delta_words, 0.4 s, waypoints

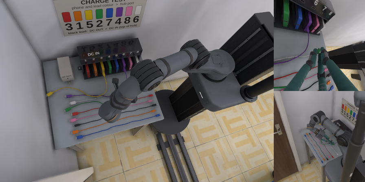R 130 873 406, 41 58 71, 27 -82 51, 15. Base. Camera 960, 16 91 39, 99 -17 0

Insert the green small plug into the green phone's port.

R left 77 up 1 away 10 ccw 29 tipleft 1 close 15 B500500500
